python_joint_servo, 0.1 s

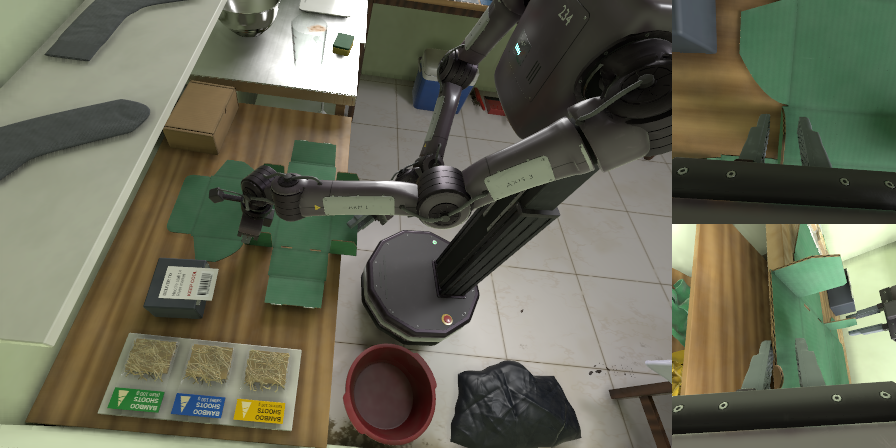R joints 12 15 -85 70 38 -2 -41, 403 101 4, 75 57 -33, 43 -3 90, 23. L joints 42 4 -15 39 -24 -63 30, 684 173 62, 26 -1 -97, -6 -100 0, 29. Torso joints 878. Base. Camera 527 607 824, -8 -53 -85, -100 -1 10
right.servo_j([0.204, 0.266, -1.491, 1.223, 0.657, -0.040, -0.715])
right.gripper.move(0.023)
left.servo_j([0.742, 0.065, -0.261, 0.685, -0.417, -1.097, 0.525])
left.gripper.move(0.029)
torso.move(0.878)
base.move(0.000, 0.000, 0.000)

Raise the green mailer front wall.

right.servo_j([0.202, 0.263, -1.492, 1.217, 0.664, -0.033, -0.718])
right.gripper.move(0.020)
left.servo_j([0.742, 0.066, -0.259, 0.683, -0.418, -1.097, 0.524])
left.gripper.move(0.026)
